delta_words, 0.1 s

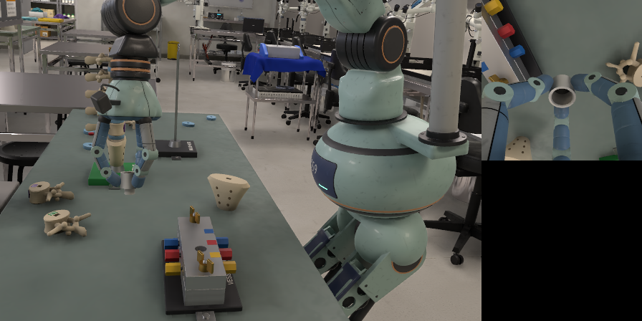R -153 262 686, 4 98 -20, -73 17 67, 22, tips 0 -19 146, 17 10 146, -16 9 147. Base. Camera 378, 2 31 95, 100 -8 0

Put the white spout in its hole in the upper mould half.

R right 43 up 1 near 31 tipnear 1 ccw 3 close 15t500508496i489495495m512493494
